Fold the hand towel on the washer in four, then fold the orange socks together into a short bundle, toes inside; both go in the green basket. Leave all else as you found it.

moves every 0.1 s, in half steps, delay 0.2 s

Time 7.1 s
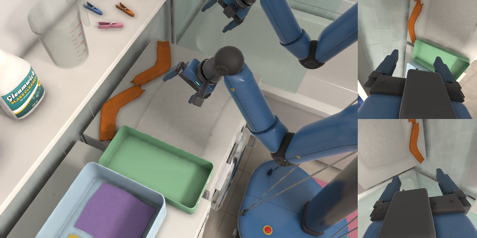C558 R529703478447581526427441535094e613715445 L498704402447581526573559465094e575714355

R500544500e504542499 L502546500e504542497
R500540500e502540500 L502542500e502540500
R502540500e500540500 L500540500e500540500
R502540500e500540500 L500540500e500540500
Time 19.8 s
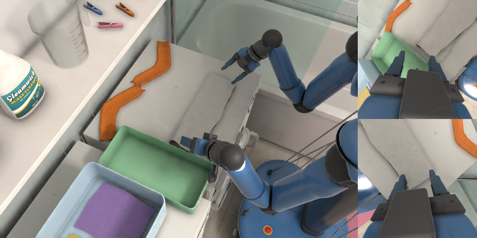C558 R548766468441580493446467577061e627780446 L507749382455568558587547512063e575777340

R480496515471536495500 L459454460526466484500
R484502513472540492500 L451460445522462486500
R489506510476542492500 L444468432518456487500
R491510508482544491500 L441472424515452490500
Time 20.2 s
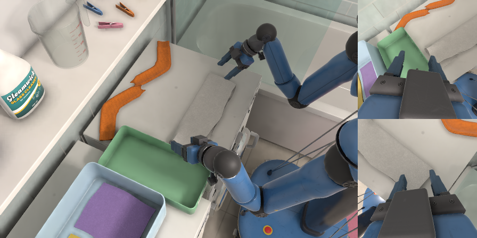C558 R542764472440579490473492596061e621778450 L498737373448561559584528546063e563772336

R493512507484546490500 L439472421513450492500
R493512509487546492500 L438472419511448494500
R493512509489546494500 L440472417511448494500
R495512507491544495500 L442474420511452492500
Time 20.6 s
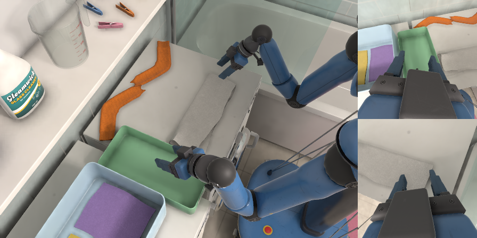C558 R541766474443582497502506600061e620778449 L486731358435560547567516572063e557769332

R497512507493542497500 L448478427509454492500
R497508505496530499500 L461484446505466493500
R498504502498518500500 L476488465503478493500
R500502502500510500500 L489494484
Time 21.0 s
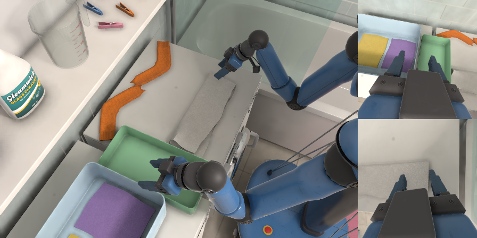C558 R539769476447584509536512593061e620778447 L473726341425561526537506593063e549763329

R500500502 L497498496500496500500
hold
hold
hold
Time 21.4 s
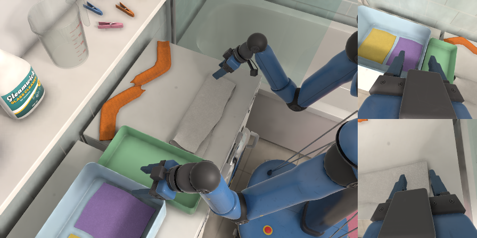C558 R539770476448585514544513589061e620778446 L470724336425563519527503596063e546761328

hold
R502508500
R502518500
R502530500
R504538499
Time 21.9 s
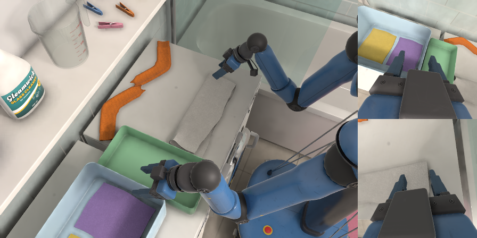C558 R539771476448585514544513589061e621778446 L470724336425563519527503596063e546761329

R504542501
R504540501
R504532499
R504522499
